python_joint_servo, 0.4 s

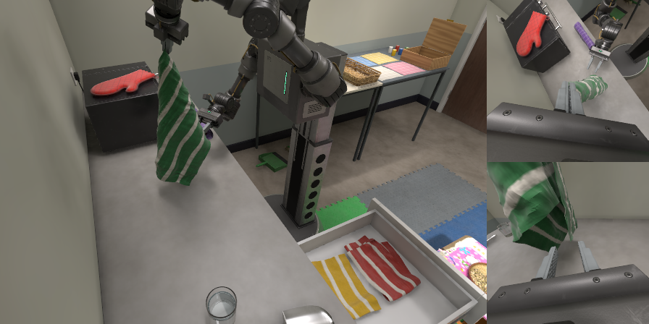R joints 26 14 -60 130 35 -65 3, 512 6 1081, 83 49 -26, 51 -86 0, 40. L joints 138 -3 -142 35 -78 97 173, 591 86 1456, 0 -56 -83, -67 62 -42, 2. Torso joints 806. Camera 772 1011 1739, -34 -70 -63, -90 43 0
right.servo_j([0.448, 0.237, -1.055, 2.271, 0.607, -1.128, 0.060])
right.gripper.move(0.040)
left.servo_j([2.414, -0.047, -2.485, 0.612, -1.358, 1.700, 3.022])
left.gripper.move(0.002)
torso.move(0.806)

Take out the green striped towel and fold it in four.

right.servo_j([0.460, 0.136, -1.035, 2.114, 0.660, -1.063, 0.007])
left.servo_j([2.414, -0.047, -2.485, 0.610, -1.357, 1.700, 3.024])
left.gripper.move(0.000)
